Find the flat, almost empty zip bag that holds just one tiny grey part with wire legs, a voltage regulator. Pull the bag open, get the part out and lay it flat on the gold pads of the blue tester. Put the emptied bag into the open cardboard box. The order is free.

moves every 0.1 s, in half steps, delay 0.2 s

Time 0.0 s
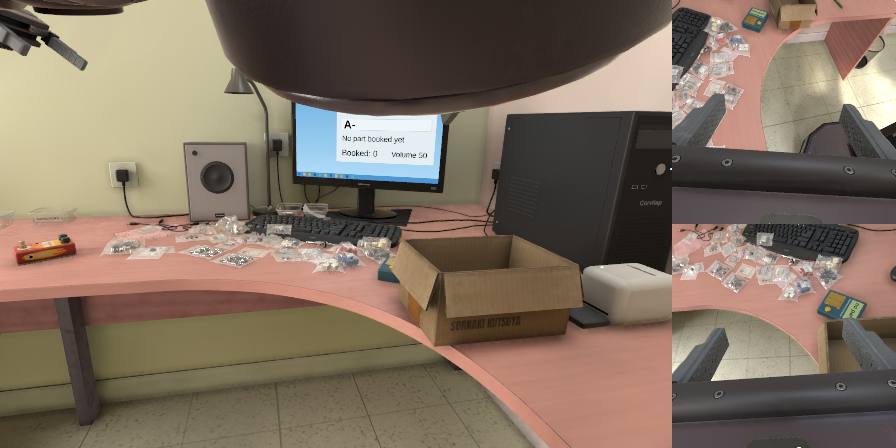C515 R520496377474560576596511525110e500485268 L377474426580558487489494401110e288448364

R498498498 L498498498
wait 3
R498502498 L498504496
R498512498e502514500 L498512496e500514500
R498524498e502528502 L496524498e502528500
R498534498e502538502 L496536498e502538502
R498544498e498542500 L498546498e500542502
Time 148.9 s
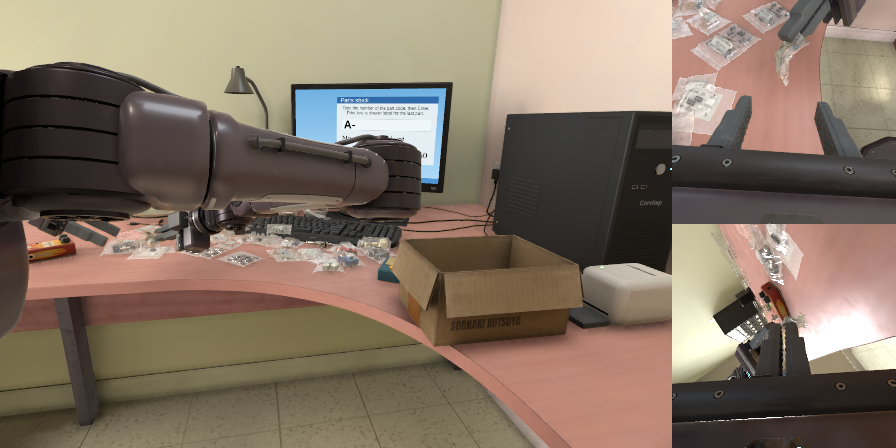C515 R403561443415537536519587454003e512516362 L381560439583553515518500402060e283512362

hold
hold
hold
hold
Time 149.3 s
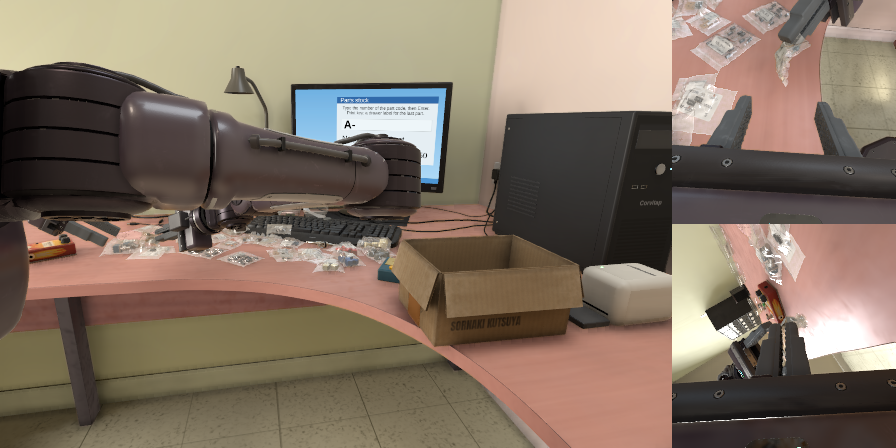C515 R403560443415537536519587455003e512516362 L381560439583553515518500402060e283512362

hold
hold
hold
hold
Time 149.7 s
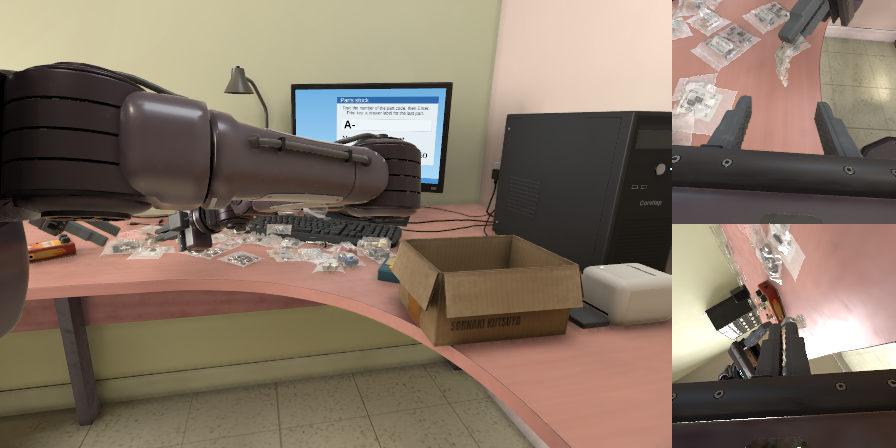C515 R403560443415537536519587455003e512516362 L381560439583553515518500402060e283512362

hold
hold
hold
hold
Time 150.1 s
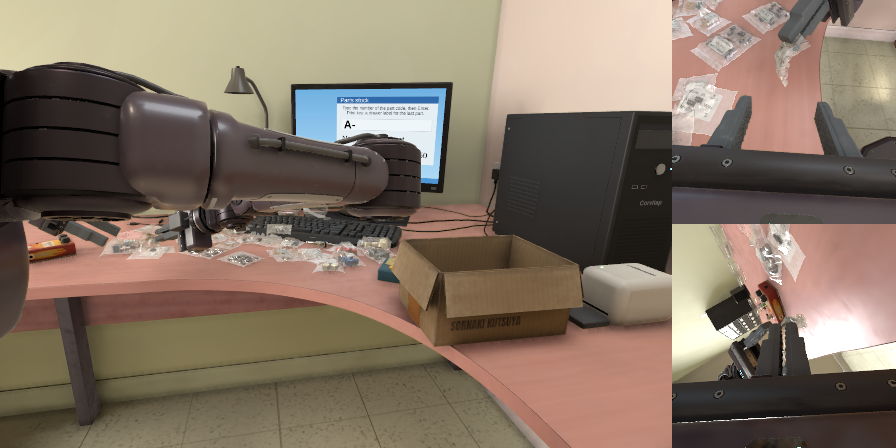C515 R403560443415537536519587455003e512516362 L381560439583553515518500402060e283512362

hold
hold
hold
hold
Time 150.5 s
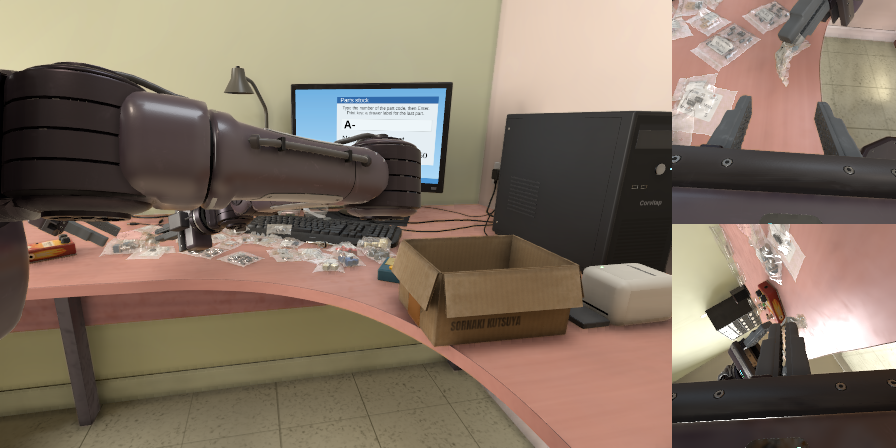C515 R403560443415537536519587455003e512516362 L381560439583553515518500402060e283512362

hold
hold
hold
hold
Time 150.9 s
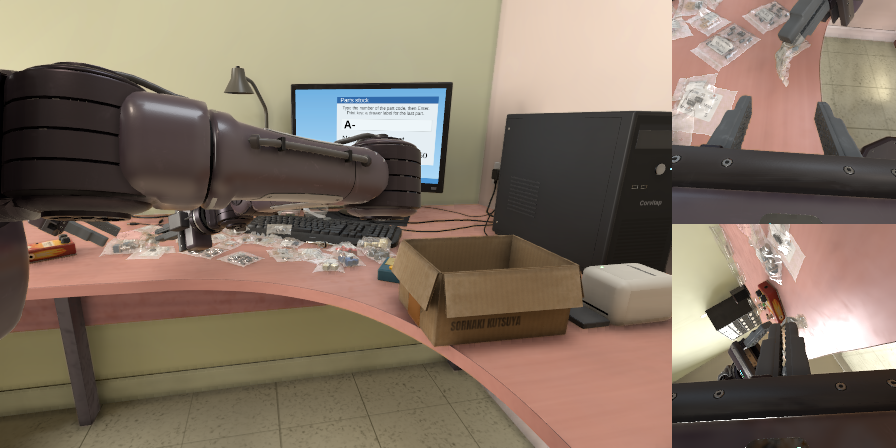C515 R403560443415537536519587455003e512516362 L381560439583553515518500402060e283512362

hold
hold
hold
hold
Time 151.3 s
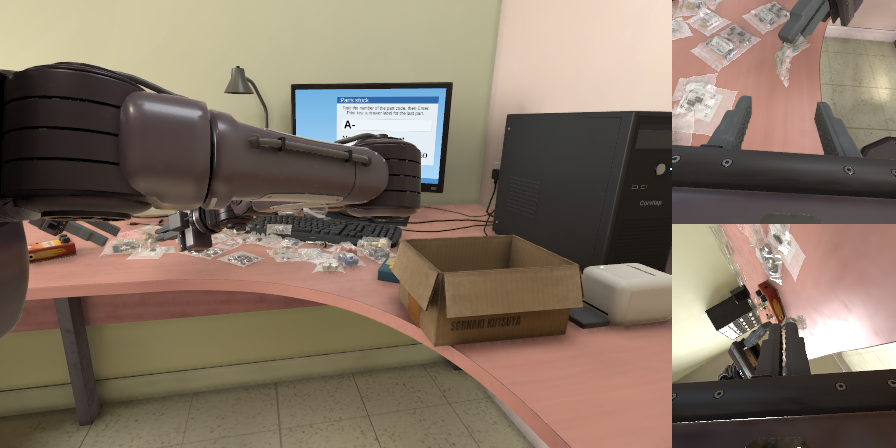C515 R403560443415537536519587455003e512516362 L381560439583553515518500402060e283512362

hold
hold
hold
hold
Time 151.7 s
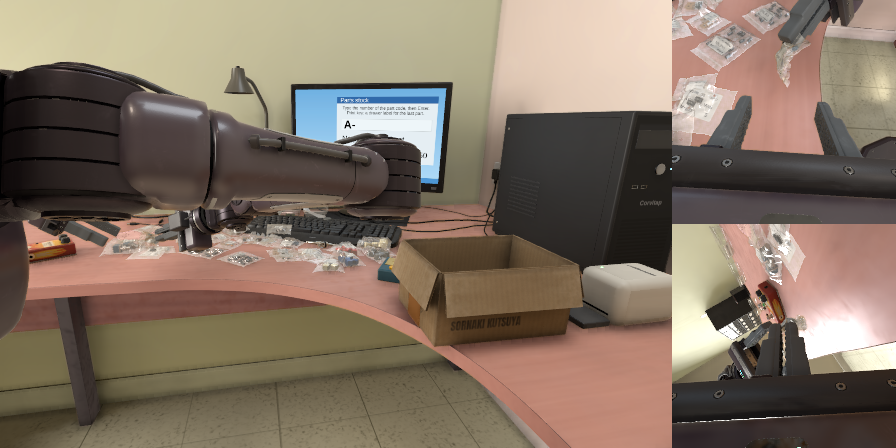C515 R403560443415537536519587455003e512516362 L381560439583553515518500402060e283512362

hold
hold
hold
hold
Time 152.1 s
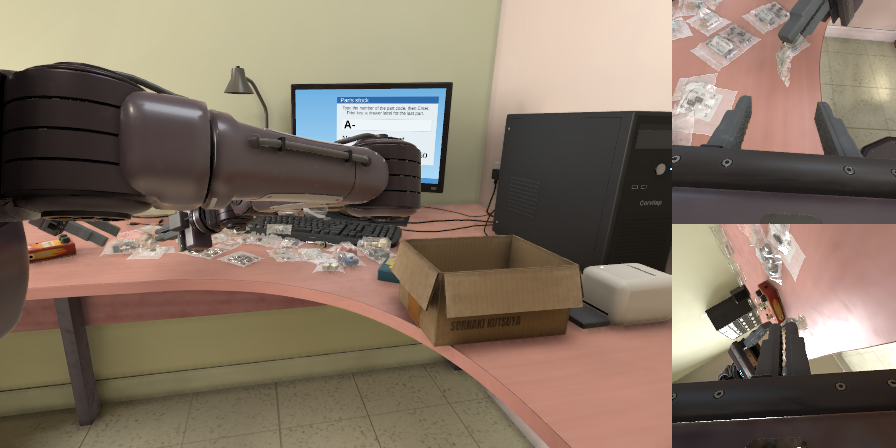C515 R403560443415537536519587455003e512516362 L381560439583553515518500402060e283512362

hold
hold
R498496498489506507500e498500504 L510492499507492507504
R496496498476512513500 L522486498516484516500
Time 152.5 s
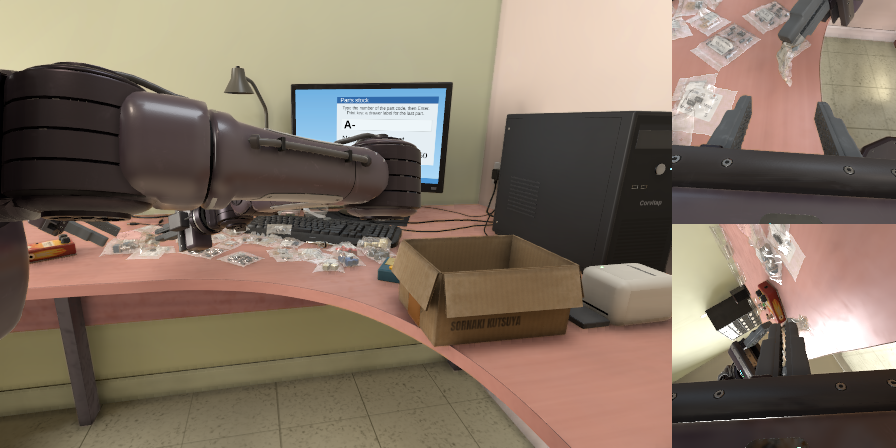C515 R403560443414537536518587454003e512516362 L381560440582554516519501402060e283512362

R496494498472514517500 L527482495518480520500
R498496498474514517500 L525482495518480520500
R498496498474514517500 L524482499518480520500
R496496500472514517500 L522484498516482520500
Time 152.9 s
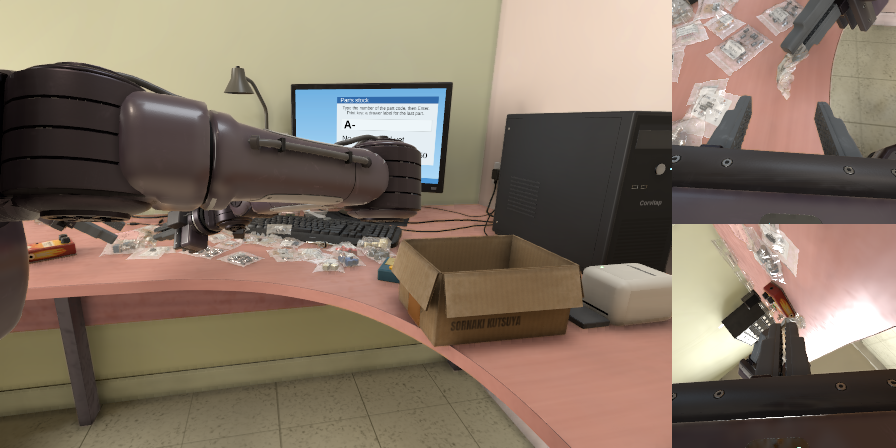C515 R403560443414534538502576435003e512517362 L387556439570562536532518407064e283509362

R496496500472514517500 L514488498511490511500
R498496498474514515500
R496496500474514515500
R496496500472512517500 L498500496500500500500
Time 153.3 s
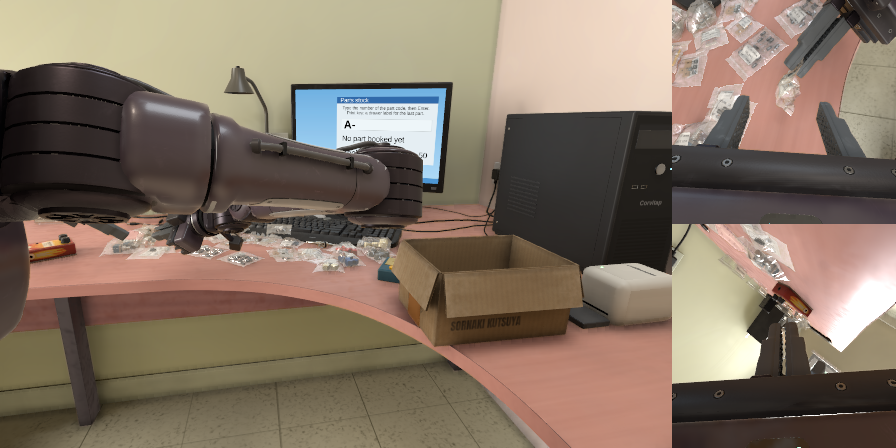C515 R402559443414532540485560421003e513519361 L390554439563564544536526411064e285507364

R496496498474512517500
R498496498474514515500e500500500
R498496498474514515500 L498498498
R496496498474514517500
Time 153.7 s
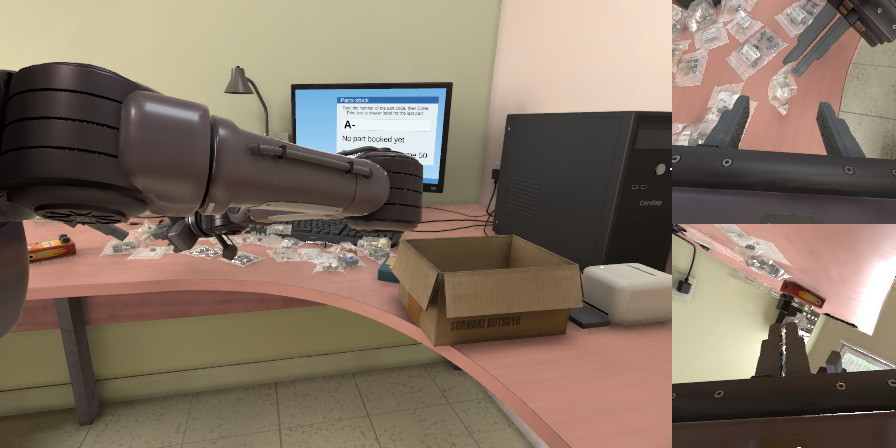C515 R402559443414530542472542413003e513520360 L390554439563564544536526411064e285507364

R496496498472514517500
R498496500472514517500
R498498500474514515500
R496496500474512515500
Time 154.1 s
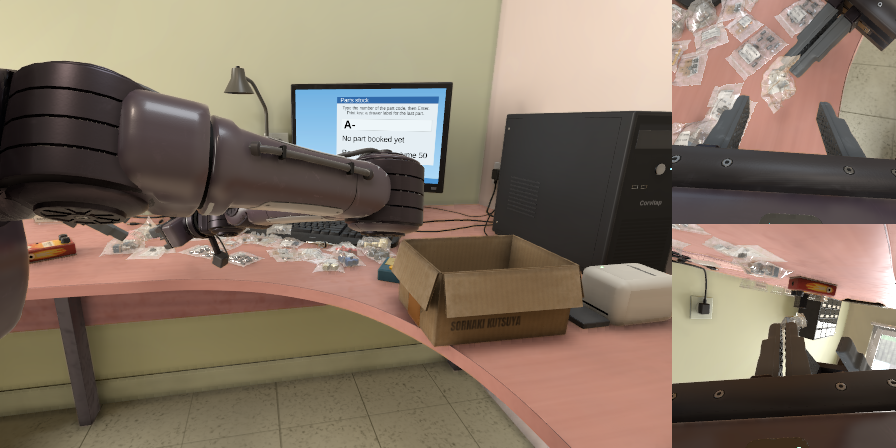C515 R401558443415528545459518411003e513521359 L389554439563564544536526411064e285507364

R496496498472512517500
R496496498474512515500
R498496498485508508500
hold
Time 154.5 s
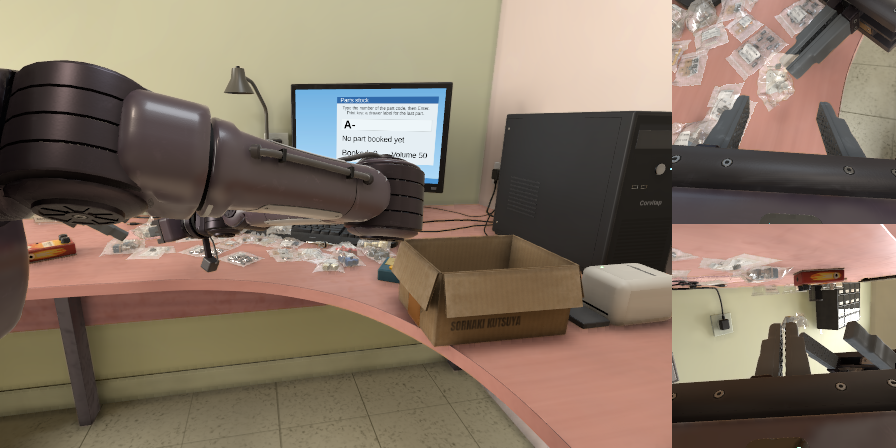C515 R401558444416528547449494414003e513522359 L389554439563564544536526411064e285507364

hold
hold
hold
hold
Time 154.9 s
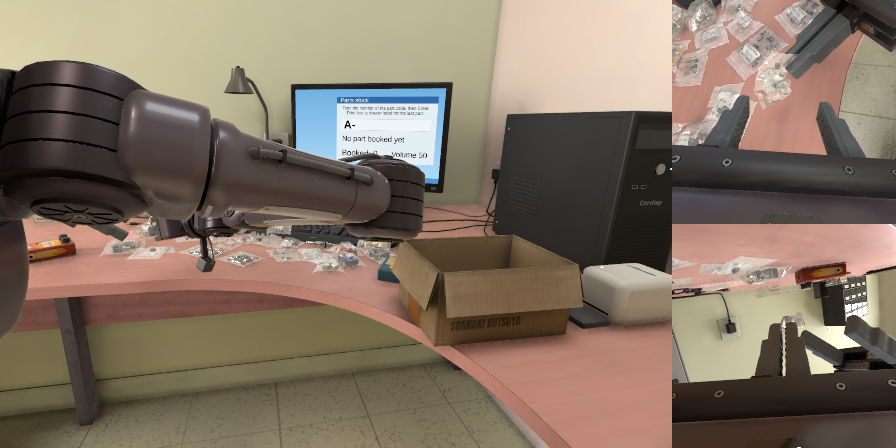C515 R401558444417528548448492415003e513522359 L389554439563564544536526411064e285507364

hold
hold
hold
hold
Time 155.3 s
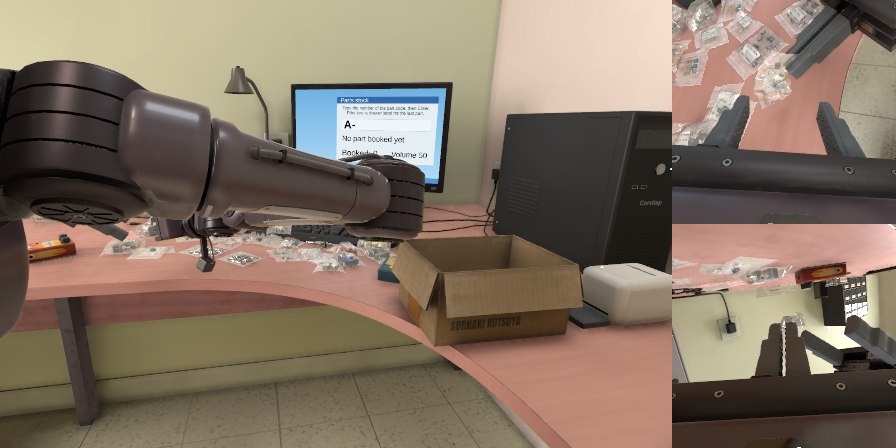C515 R401558444417528548448492415003e513522359 L389554439563564544536526411064e285507364

hold
hold
hold
hold
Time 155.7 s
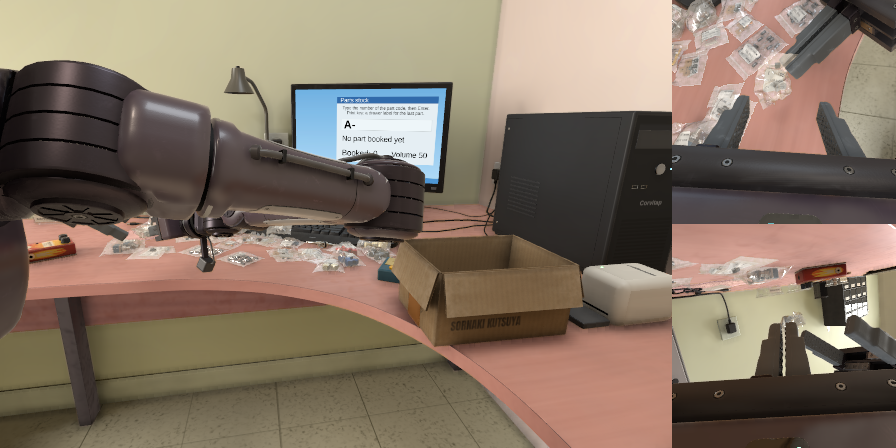C515 R401558444417528548448492415003e513522359 L389554439563564544536526411064e285507364

hold
hold
hold
hold
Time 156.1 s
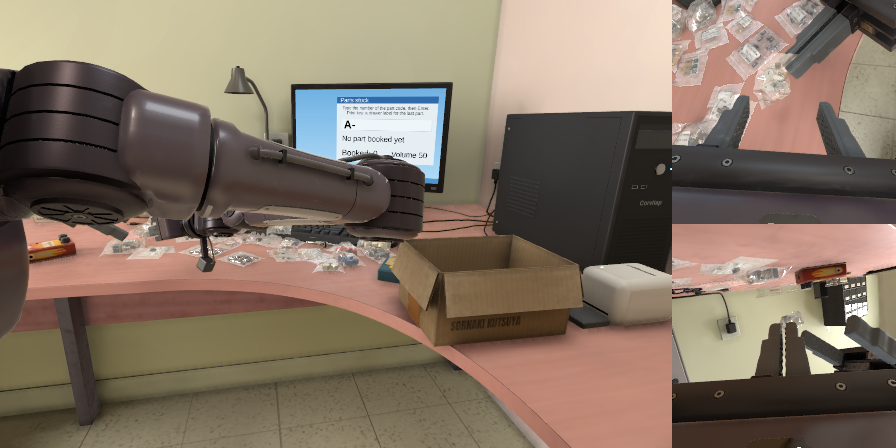C515 R401558444417528548448492415003e513522359 L389554439563564544536526411064e285507364

hold
hold
hold
hold
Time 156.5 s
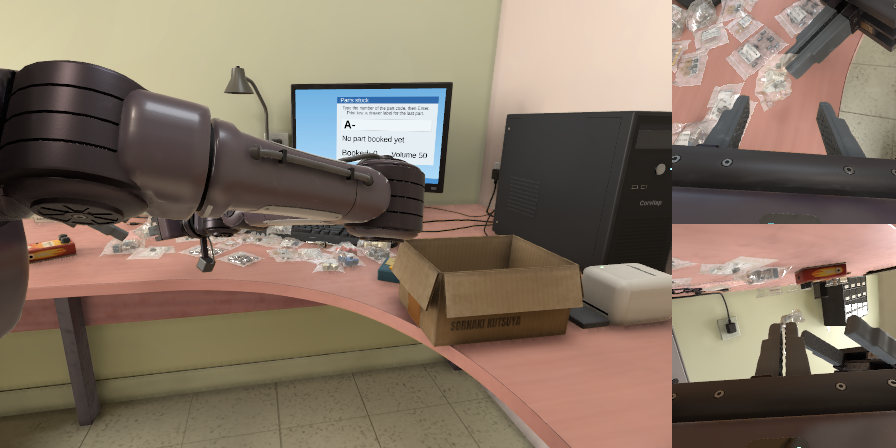C515 R401558444417528548449492415003e513522359 L389554439563564544536526411064e285507364

hold
hold
hold
hold
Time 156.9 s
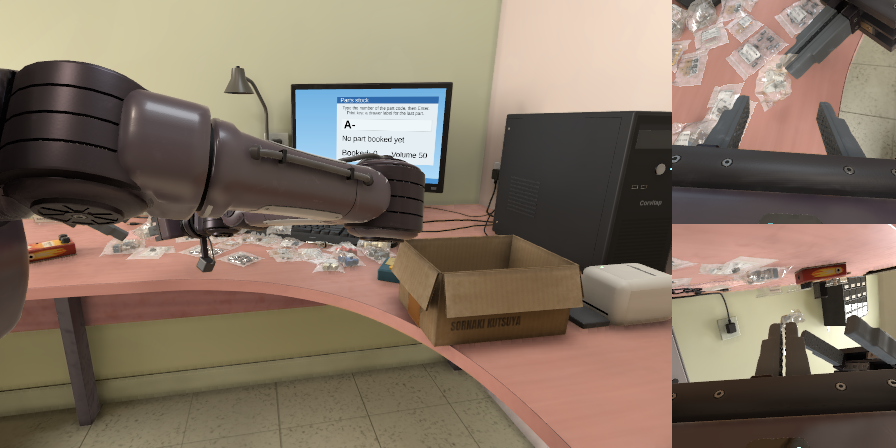C515 R401558444417528548449492415003e513522359 L389554439563564544536526411064e285507364

hold
hold
hold
hold
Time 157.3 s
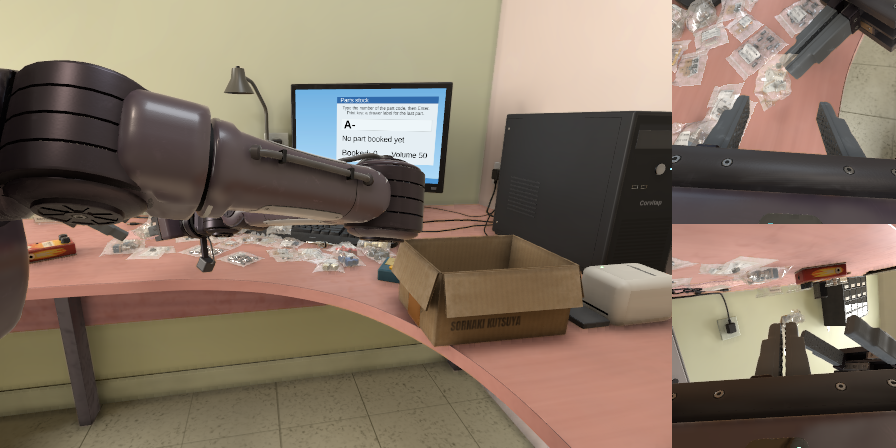C515 R401558444417528548449492415003e513522359 L389554439563564544536526411064e285507364

hold
hold
hold
hold
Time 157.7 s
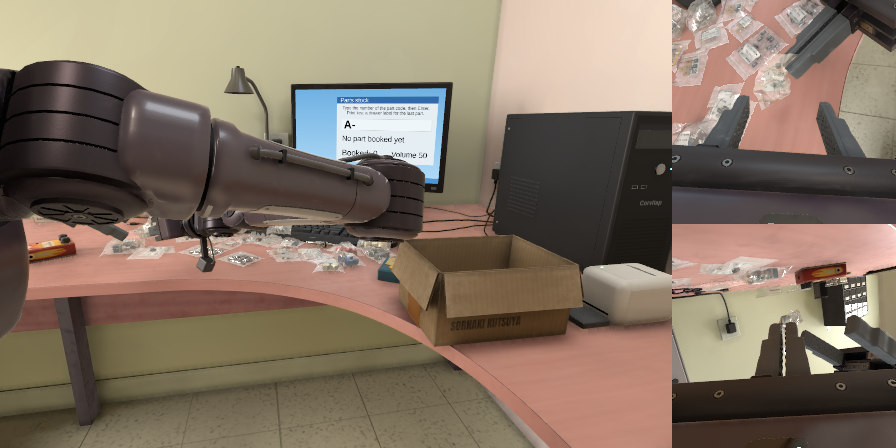C515 R401558444417528548449492415003e513522359 L389554439563564544536526411064e285507364

hold
hold
hold
hold
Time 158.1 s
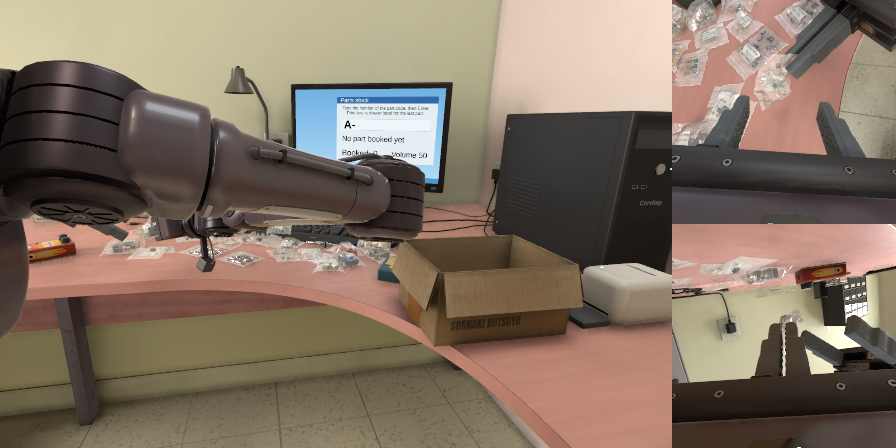C515 R401558444417528548449492415003e513522359 L389554439563564544536526411064e285507364

hold
hold
hold
hold
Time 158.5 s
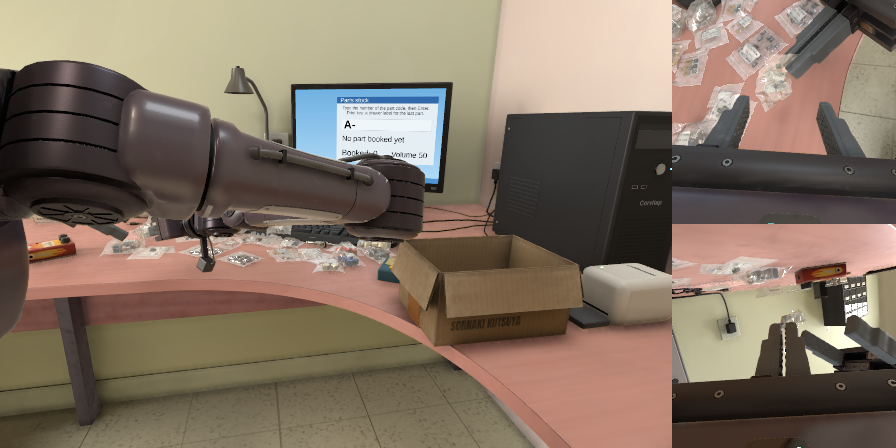C515 R401558444417528548449492415003e513522359 L389554439563564544536526411064e285507364

hold
hold
hold
hold
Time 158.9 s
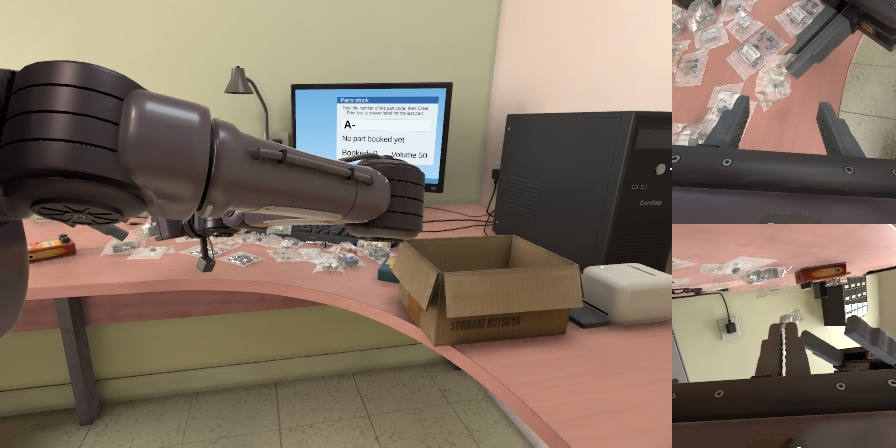C515 R401558444417528548448492415003e513522359 L389554439563564544536526411064e285507364

hold
hold
hold
hold
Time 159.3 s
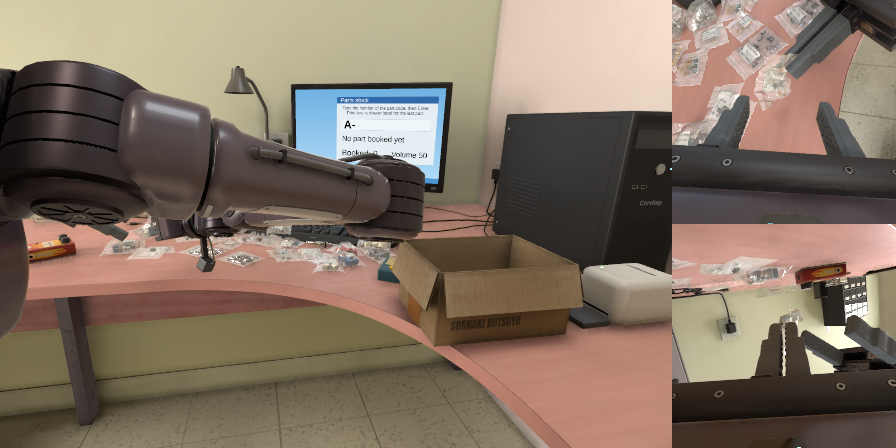C515 R401558444417528548449492415003e513522359 L389554439563564544536526411064e285507364

hold
hold
hold
hold
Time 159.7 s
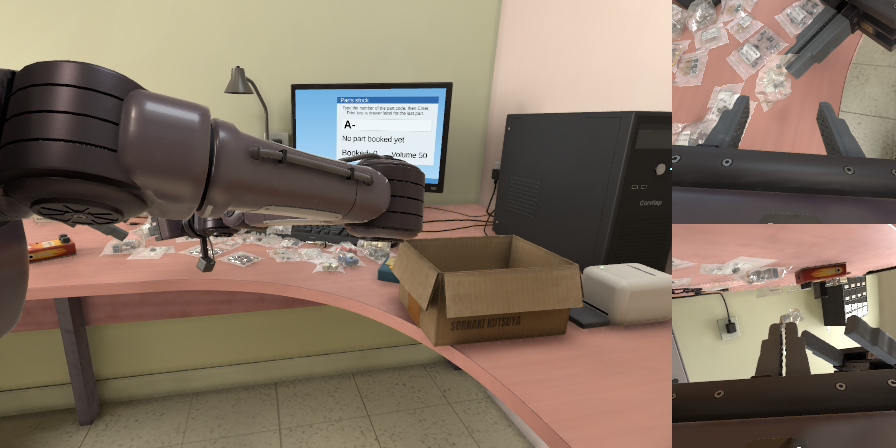C515 R401558444417528548449492415003e513522359 L389554439563564544536526411064e285507364

hold
hold
hold
hold
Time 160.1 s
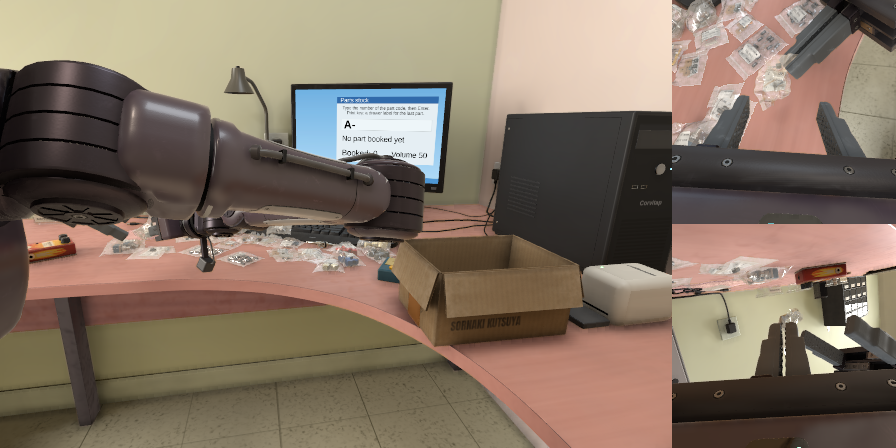C515 R401558444417528548449492415003e513522359 L389554439563564544536526411064e285507364

hold
hold
hold
hold
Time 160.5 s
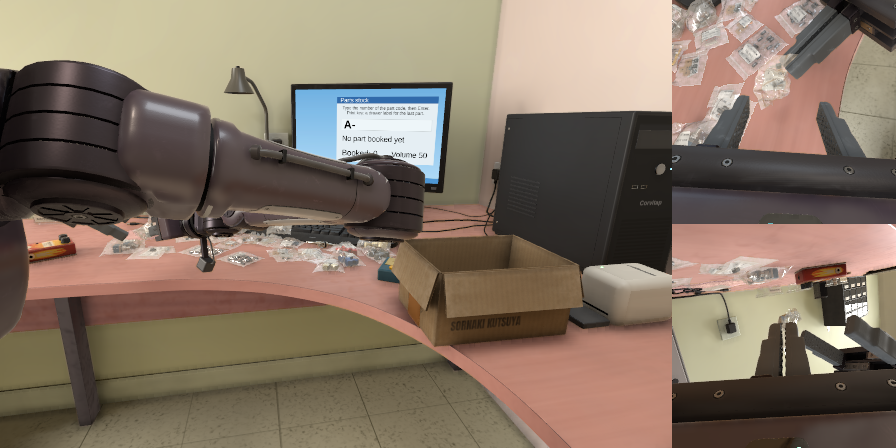C515 R401558444417528548449492415003e513522359 L389554439563564544536526411064e285507364

hold
hold
hold
hold
